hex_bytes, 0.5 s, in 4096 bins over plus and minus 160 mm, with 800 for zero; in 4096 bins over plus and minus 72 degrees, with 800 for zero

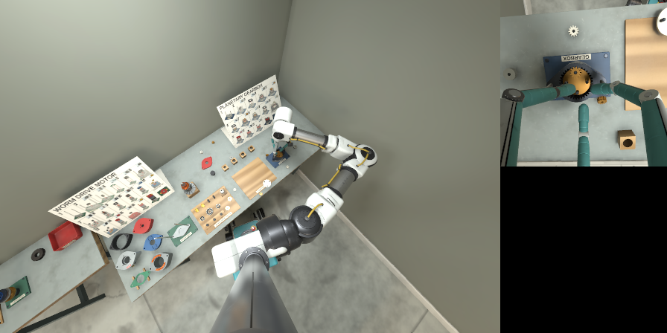R 162 913 455, 6 100 -7, -100 5 -8, 26, tips 0 -20 200, 16 9 199, -17 10 199. Base. Camera 1012, 0 93 36, 100 0 0

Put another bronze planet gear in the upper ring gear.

7459678538CD8C19E2D7B80080080080F7FF8087F480680A800800800
